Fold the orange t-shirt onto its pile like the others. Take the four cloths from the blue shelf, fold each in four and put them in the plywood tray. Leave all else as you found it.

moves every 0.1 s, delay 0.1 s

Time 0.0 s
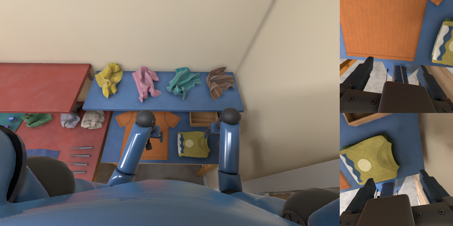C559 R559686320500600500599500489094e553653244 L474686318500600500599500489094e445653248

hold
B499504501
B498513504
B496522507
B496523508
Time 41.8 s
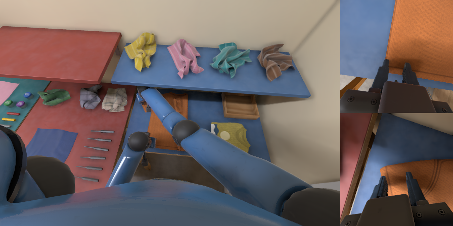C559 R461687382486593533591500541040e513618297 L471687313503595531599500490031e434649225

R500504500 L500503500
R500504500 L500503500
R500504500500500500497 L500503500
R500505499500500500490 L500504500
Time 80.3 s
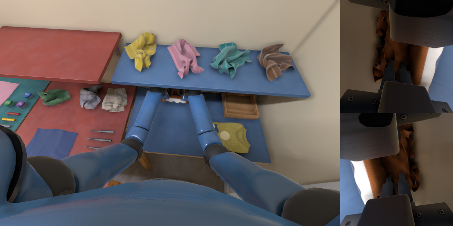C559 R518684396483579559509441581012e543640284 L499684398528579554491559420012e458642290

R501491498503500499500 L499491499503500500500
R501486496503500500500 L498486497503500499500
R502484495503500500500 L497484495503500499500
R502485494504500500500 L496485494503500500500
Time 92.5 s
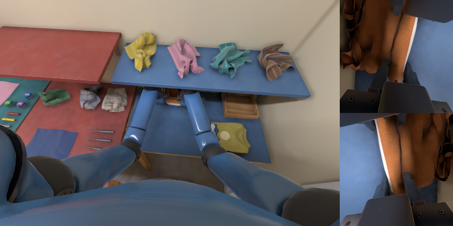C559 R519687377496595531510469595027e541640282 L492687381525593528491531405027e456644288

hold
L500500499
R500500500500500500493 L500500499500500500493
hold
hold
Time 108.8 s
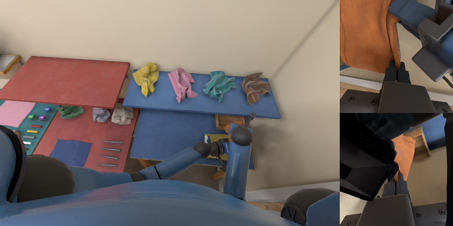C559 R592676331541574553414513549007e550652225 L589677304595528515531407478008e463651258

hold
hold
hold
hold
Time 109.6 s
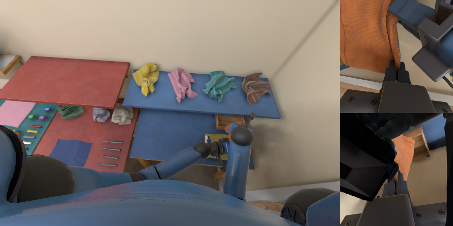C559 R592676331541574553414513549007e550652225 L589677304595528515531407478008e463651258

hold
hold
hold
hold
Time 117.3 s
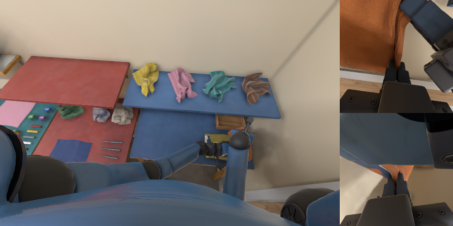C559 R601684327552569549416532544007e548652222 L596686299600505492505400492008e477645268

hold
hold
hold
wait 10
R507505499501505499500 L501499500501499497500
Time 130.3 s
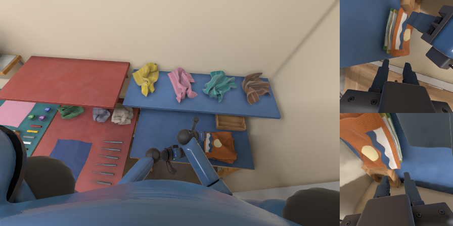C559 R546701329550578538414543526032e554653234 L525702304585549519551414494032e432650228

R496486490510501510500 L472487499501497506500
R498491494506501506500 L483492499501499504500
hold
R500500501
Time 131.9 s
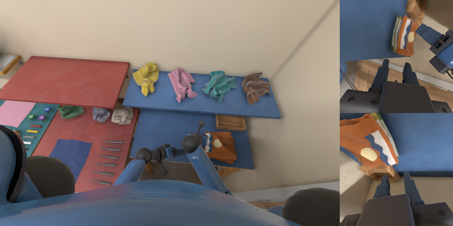C559 R545696325542579546410530532032e557653228 L516698303581555522557418494032e431648222

R500498495501500500500 B468500501
B475500501
hold
L501501504
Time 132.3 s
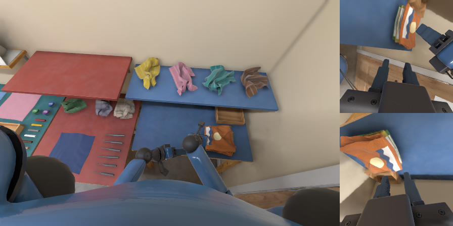C559 R545695327542578546410529532032e558653230 L516698304581555522557418494032e431648224

hold
hold
R500500501
hold
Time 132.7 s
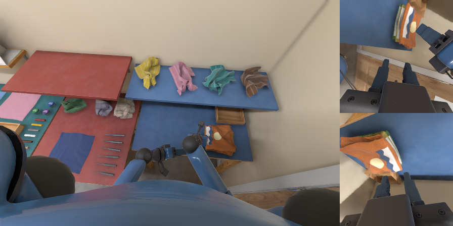C560 R545696324542579545410530532032e557652225 L516698302581555522557418495032e430648219

R499496493
hold
hold
hold
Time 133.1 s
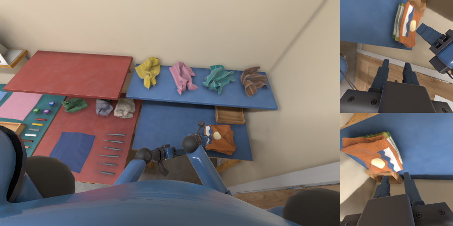C559 R545695327542578546410529532032e558653230 L516698304581555523557418494032e431648224

R500500503 L500500503
R500494500e500494500 L500494500e500494500
R500486498e500487500 L500487497e500487500
R500484497e500484500 L500484497e500484500
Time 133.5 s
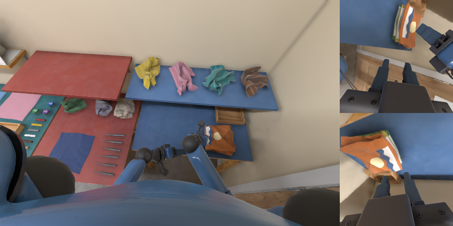C560 R545696325542579546410529532032e557653227 L516698303581555522557418494032e431648221

R500490499e500489500 L500490499e500489500
L500497501
hold
R500500501
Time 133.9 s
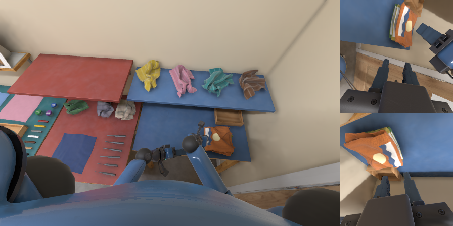C559 R545696326542578546410529532032e558653229 L516698303581555522557418494032e431648223

hold
hold
R502498496502502503500 L498495502501499501500
R504497495503504506500 L497491506502499502500
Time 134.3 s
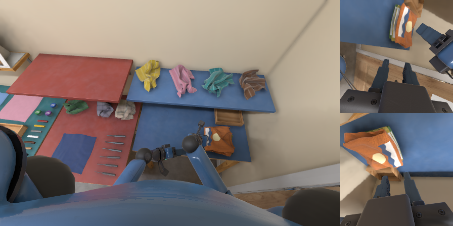C559 R545696325541578546410529532032e558652227 L516698303580555522557418494032e431648222

R506496494505507509500 L495488510503498503500
R507494493507509511500 L494485514504497504500
R506491494507509512500 L493484514504497505500
R505489495507510512500 L492483513504498505500
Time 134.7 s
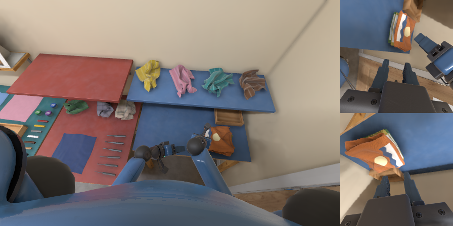C559 R547693322535580549411512544032e560651220 L514692308577558528562422492032e431648222

R503488496507510512500 L491484512504498505500
R503488497507510512500 L491485511504497505500
R502487499507510512500 L491486511504497505500
R502486499507510511500 L490486510504497505500
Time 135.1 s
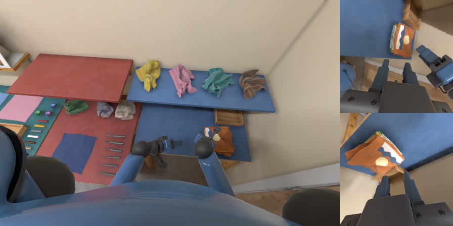C559 R549688321527581553419490558032e561650215 L510685313571562534568427490032e432648222

R502485500506511511500 L490486510504497505500
R501485501506511512500 L490487509504497505500
R501485501507510512500 L489487509504497505500
R500485501507510511500 L488488508503498506500
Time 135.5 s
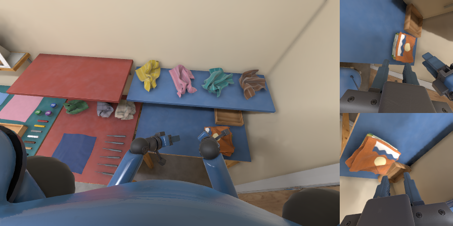C559 R550682321523580556431473567032e560650213 L506680317565564541573433489032e432648222

R500486501506511511500 L488488508503498506500
R500487502505511512500 L488489508503497506500
R499487502505511512500 L488491507502497506500
R499488502505511512500 L487491506502498506500
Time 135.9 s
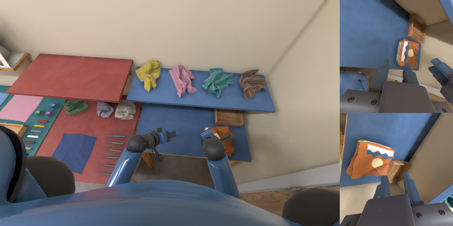C559 R550676322518578560449455573032e560649212 L500675321557568546579440489032e433648222

R498490501505511512500 L487492505502498506500
R497492501504511512500 L487494503501498506500
R497493501503512512500 L487494503500498507500
R497494502502512512500 L488494504500499507500
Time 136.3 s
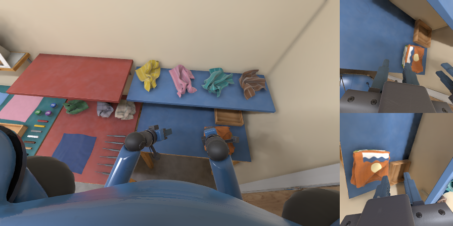C559 R549672322514576563472442577032e559649211 L494671323549572549585448490032e434649223

R496494503502512511500 L490494506501500507500
R496493504501513511500 L490493507502500507500
R497492505500513511500 L491490508502501507500
R497491506500513511500 L493488510502501508500
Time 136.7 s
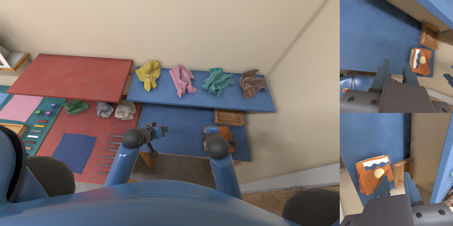C559 R547669323513577562498437578032e559650214 L489669325541576551590458490032e436650226

R496490507499513511500 L493488511502502508500
R496489508499513510500 L494487511502502507500
R496488509500513510500 L495485512502502506500
R495486509500514510500 L495484512502502506500
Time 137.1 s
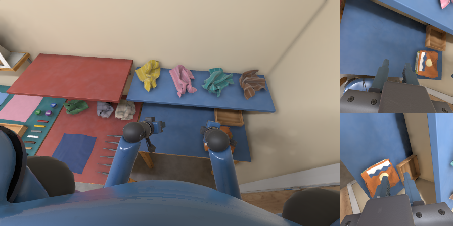C559 R545664327512580559528440575032e556652224 L486662331533579552594470486032e440652235

R495485509499514511500 L495483512503503507500
R494484510500513511500 L496483512503503506500
R494482511501513510500 L497482513503503505500
R493480511501513510500 L498481514503503505500
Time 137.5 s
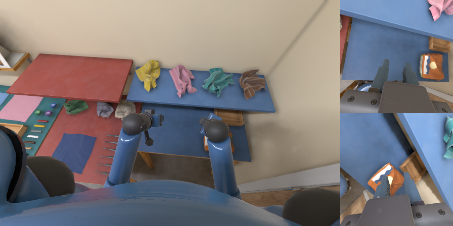C559 R543657331511582557552447567032e553653235 L484655336528579554596479481032e444653244

R493479512501513511500 L498480514504503505500
R493478514502513511500 L498480513504503505500
R493477515504512511500 L499480513504503504500
R492476515504512511500 L500480514504503503500
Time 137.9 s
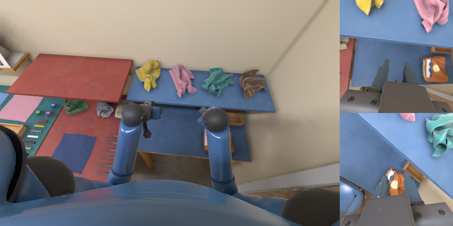C559 R540647337509582557573455552032e550653247 L483646342525578558596488475032e447653253

R492476517504512512500 L500481515504503503500
R492479520504511512500 L500483515504504503500
R492487524501512511500 L501486517503504503500
R491494528498512511500 L503489519501505503500
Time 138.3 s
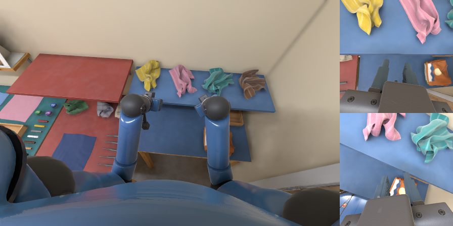C559 R537639344505579560586466538032e548651257 L483639348525576561595493470032e450652261

R492501530495512510500 L503492520500506503500
R493506531493512509500 L502496521499506503500
R494510530491512508500 L502498521499506503500
R495512529490512507500 L503498520498507503500
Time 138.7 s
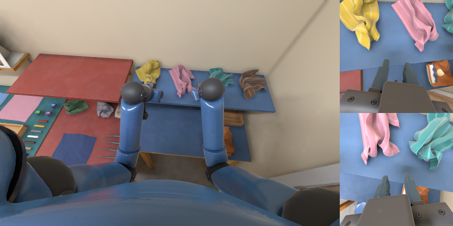C559 R533638357504584554596482522032e544646271 L484635357526577559592498462032e453650272

R496512528490512506500 L503498520498507502500
R497511526490512506500 L502498521498507502500
R498510525490512506500 L502498521498507502500
R499509524490511505500 L502497520499507501500
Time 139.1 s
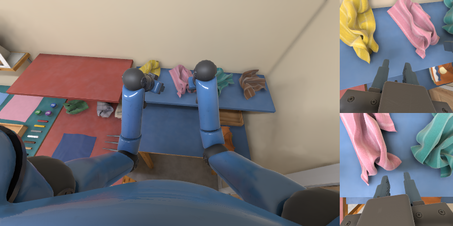C559 R531645371504593537600495502032e542636288 L486635368529580553587500451032e455645285

R500506519492509504500 L501497517499506500500
R499503513495507503500 L501497512499504500500
R500501506497504501500 L500498505500502500500
hold
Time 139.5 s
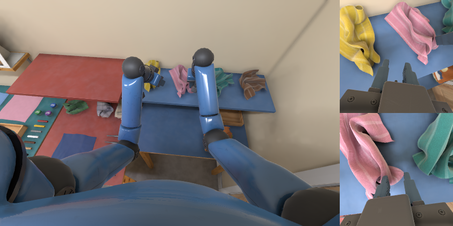C559 R531647378502596526600500490032e542631295 L486634374533581549583500445032e455643290

L500499498
hold
hold
hold
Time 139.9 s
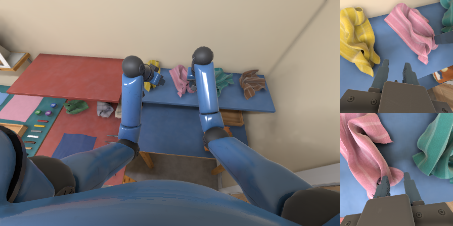C559 R531647379503597525599500489032e542630296 L486633374533581549583500444032e455643291

L500501501
hold
hold
hold
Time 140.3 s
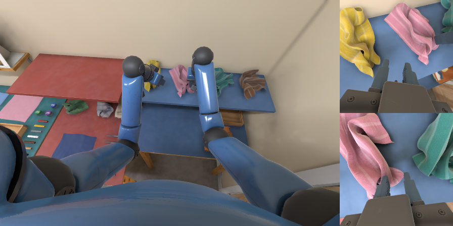C559 R531647379503597525599500489032e542630296 L486634374533581549583500444032e455643290

R499502499
R499507500
R499510501
R499510502
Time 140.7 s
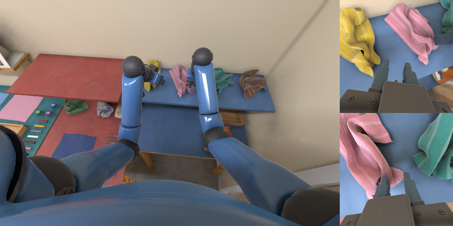C559 R531649379503597525599500489032e542631296 L486634374533581549583500444032e455643290

R499509501
R499506500
R500504499
R500504499
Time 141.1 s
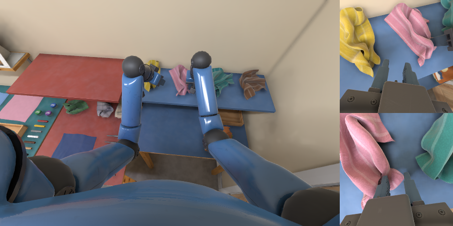C559 R530653380503597525599500489032e542632294 L486634374533581549583500444032e455643290

R500504500
R500504500
R500503500
R500503500
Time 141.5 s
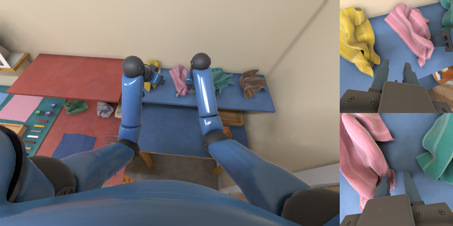C559 R530655380503597525599500489032e542632294 L486634374533581549583500444032e455643290

R500503500
R500504500
hold
hold
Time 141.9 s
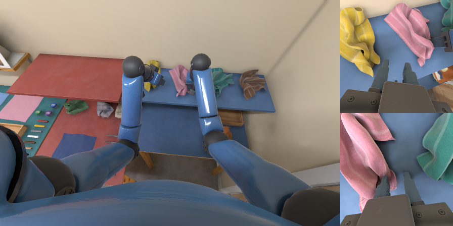C559 R530655380502597526599500489031e542633294 L486634375533581549583500444032e455643291

R500503500500500500495
R499503500
R499503501500500499490
R498503501
R499503500499500500494
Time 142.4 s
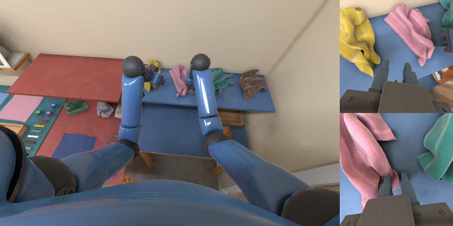C559 R530655380503596526599500489021e542633294 L486634374533581549583500444032e455643291

R499503500
R500503501500500500494
R499504500
R499504500500500499497
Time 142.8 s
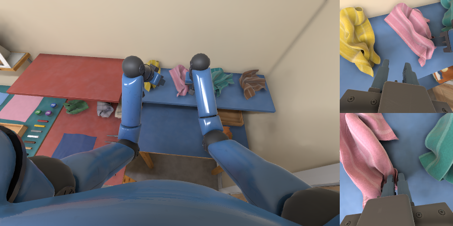C559 R529655380502596526599501490010e542633294 L486634374533581549583500444032e455643291

R499503500
R499503500499500500495
R498504501
hold
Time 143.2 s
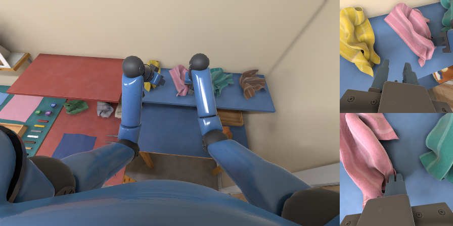C559 R529655380502597526599500489002e542632294 L486634374533581549583500444032e455643291

R499503500
hold
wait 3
R499502499502499500500 L504500505499501501500
R499501499504498500500 L510500510498501502500
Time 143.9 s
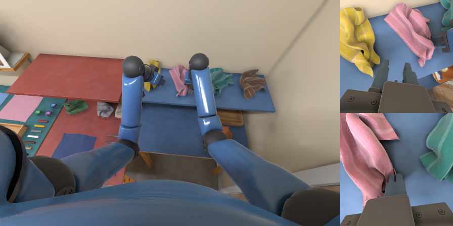C559 R529655380502596526599500490002e541633294 L486634375533581549583500444032e455642292

R500499498506497500500 L516499514497501503500
R502497498508496500500 L521499517496502503500
R503496497508496500500 L523500518496502503500
R503496497508496500500 L523501516495501504500
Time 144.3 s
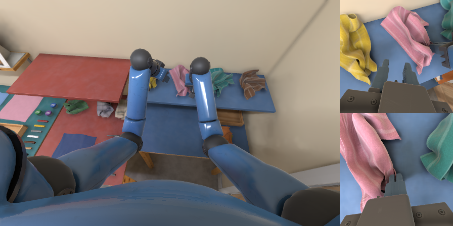C559 R529654379501593536600501495002e543637288 L494634381531585544581500442032e461636299

R502495496508496500500 L523501515495501504500
R503495495508496499500 L524502515494502504500
R503496495508496499500 L524502514494502504500
R504497496507495499500 L524502513494502504500
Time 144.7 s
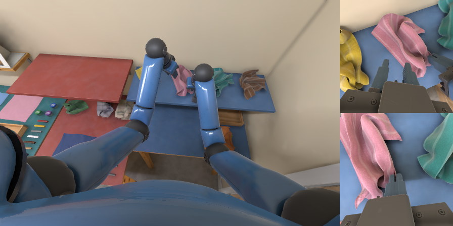C559 R530652378499589546600501500002e544640283 L503635388527589536580500440032e466630306

R504498496506495499500 L524502513494501504500
R504498495506495500500 L524501515495501504500
R504498495506494501500 L525501515496502503500
R504499495506494501500 L524502514497502502500
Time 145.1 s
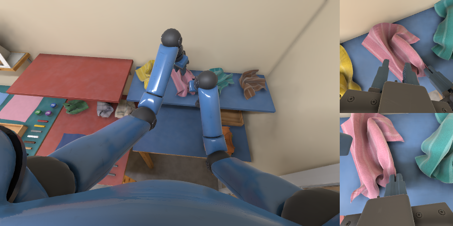C559 R532651375496583555600500509002e547645275 L516636395521594526578500438032e476616315

R503499494505495501500 L524505513497501502500
R502498495504497501500 L523508512497501503500
R502499497503498500500 L522513510497501503500
R502500497502499500500 L520517508498500502500
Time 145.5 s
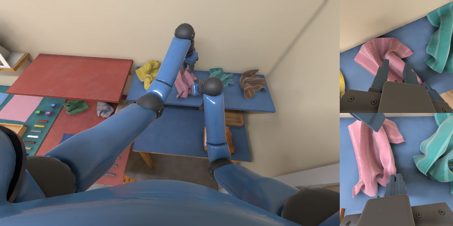C559 R533650373491579561599500515002e548647270 L526639401517596521577500436032e482604321

L514516506499500501500
R500500499501500500500 L509513504499500501500
L504506502
L501501500
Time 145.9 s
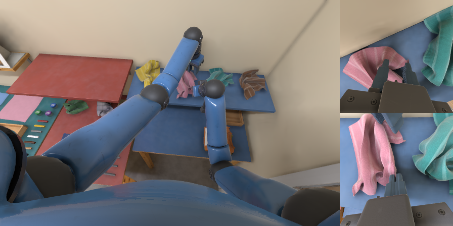C559 R534651373491578562599500515002e548647269 L532645403515597518577500436032e485599322

hold
R500499500
hold
hold
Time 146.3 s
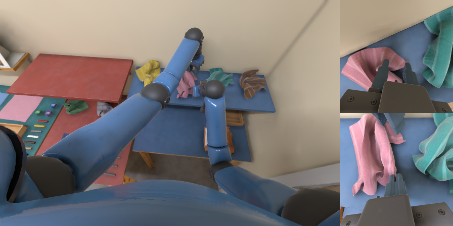C559 R534650373491578562599500515002e548647269 L532645403515597518577500436032e485598322

hold
R500499499
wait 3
L504500499500504500500
L509500498500508500500
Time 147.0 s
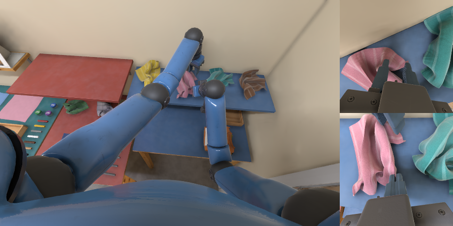C559 R534650373491578562599500515002e549647269 L532645403515597518577500436032e485598322

L509500498499510501500
L506501498499509501500
L504501499500507500500
L502503499500506500500
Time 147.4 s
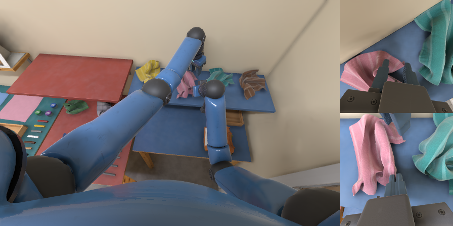C559 R534650373491578562599500515002e548647269 L535646402516597515568500427032e487594323

L500505500500505500500
L500508500500504500500
L500510500500504500500
L500510500500504500500
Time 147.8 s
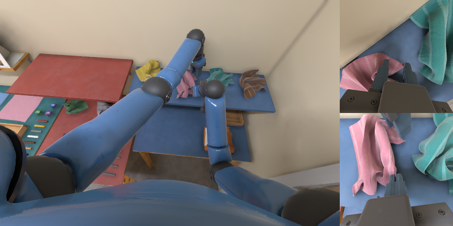C559 R534650373491578562599500515002e549647269 L536649402518597514561500421032e487592324

L500506499
hold
hold
hold
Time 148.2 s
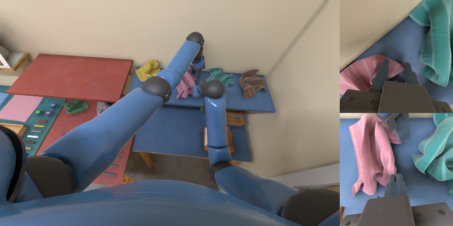C559 R534650373491578562599500515002e548647269 L536651402518598513559500419032e487593324

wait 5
L499501500
L499502500
hold
L500501500
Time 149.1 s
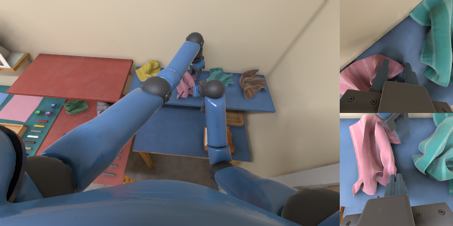C559 R534650373491578562599500515002e549647269 L536652402518597513559500419032e487593324

L500502500
hold
L500501500
L500502500
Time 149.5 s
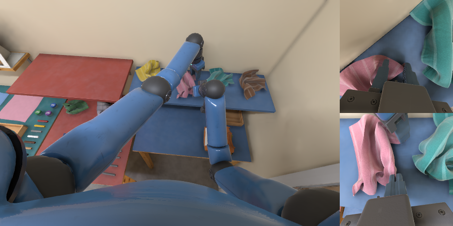C559 R534650373491578562599500515002e548647269 L536652402518597513559500419032e487592324

hold
L500501500
hold
L500501500500501500494
